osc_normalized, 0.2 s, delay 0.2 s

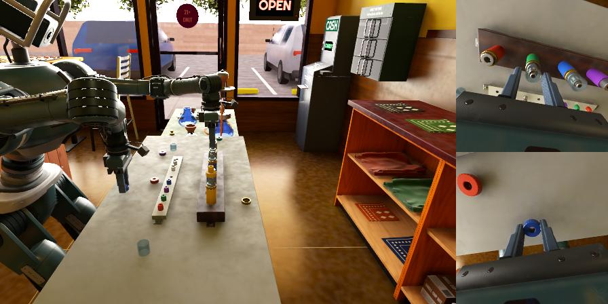R 278 -42 33, 0 0 -100, 5 -100 0, 29. L 564 119 130, 2 0 -100, 1 -100 0, 37. Base. Camera 591 -853 506, 3 92 -40, 100 -3 2

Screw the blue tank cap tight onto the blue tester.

[0.253, 0.067, 0.137, 0.000, 0.004, 0.069, 0.66, -0.152, 0.193, 0.037, -0.001, 0.018, -0.001, 0.32, 0.000, 0.000, 0.000]
